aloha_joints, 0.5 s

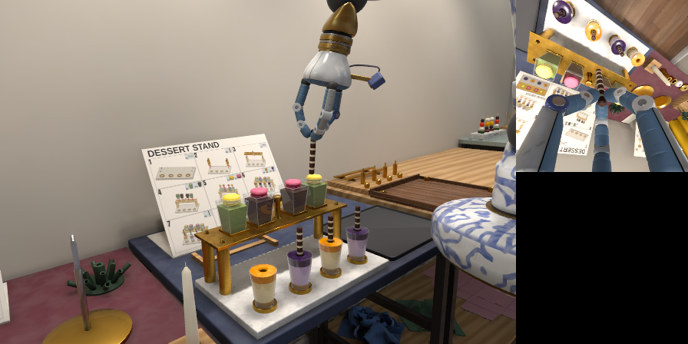R joints -77 8 -24 102 1 58 -37, 325 371 321, 17 17 -97, -3 98 17, 7, tips 0 -12 146, 10 6 147, -10 5 147. Torso joints 524. Base. Camera -156 869 399, 78 -58 -22, -60 -80 -4
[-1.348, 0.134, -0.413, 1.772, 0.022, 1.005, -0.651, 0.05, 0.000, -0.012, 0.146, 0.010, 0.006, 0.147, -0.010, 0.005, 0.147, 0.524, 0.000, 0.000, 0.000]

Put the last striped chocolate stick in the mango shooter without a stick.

[-1.391, 0.414, -0.330, 1.456, 0.073, 1.052, -0.515, 0.00, 0.000, -0.009, 0.145, 0.004, 0.002, 0.144, -0.005, 0.003, 0.144, 0.524, 0.000, 0.000, 0.000]
